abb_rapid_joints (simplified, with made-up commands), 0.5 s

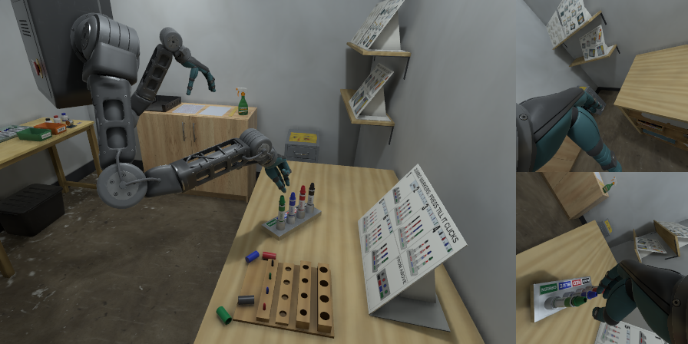R joints -21 25 19 115 40 -55 -57, 444 -439 194, 30 -37 -88, 78 63 0, 25, tips 15 27 124, 23 67 125, 6 67 126, -10 41 66. L joints 20 -7 -27 128 -15 -115 18, 454 70 421, 0 0 -100, -100 0 0, 96, tips 15 12 123, 21 -106 124, 4 -106 125, -13 -107 122. Torso joints 569. Camera -189 -1026 669, 59 67 -44, 76 -65 2
T_ROB_R: MoveAbsJ [-20.6,24.8,19.0,114.6,39.9,-55.2,-56.7], v10, fine, tool0;
T_ROB_R: g_MoveTo 25.3;
T_ROB_R: Set_thumb [15.1,26.9,123.9];
T_ROB_R: Set_index [23.4,67.3,125.2];
T_ROB_R: Set_middle [6.0,67.0,125.5];
T_ROB_R: Set_ring [-10.1,40.6,66.0];
T_ROB_L: MoveAbsJ [19.7,-7.2,-27.1,128.4,-15.5,-115.1,17.8], v10, fine, tool0;
T_ROB_L: g_MoveTo 96.0;
T_ROB_L: Set_thumb [15.1,12.0,123.1];
T_ROB_L: Set_index [21.1,-105.7,124.2];
T_ROB_L: Set_middle [4.0,-106.2,125.3];
T_ROB_L: Set_ring [-12.5,-106.9,121.5];
Set_torso [568.7];

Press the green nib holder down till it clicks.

T_ROB_R: MoveAbsJ [-14.3,29.6,19.6,107.0,52.7,-66.1,-54.3], v80, fine, tool0;
T_ROB_R: g_MoveTo 26.4;
T_ROB_R: Set_thumb [15.1,26.0,124.0];
T_ROB_R: Set_index [23.5,67.9,125.3];
T_ROB_R: Set_middle [6.0,67.4,125.8];
T_ROB_R: Set_ring [-10.1,40.5,65.8];
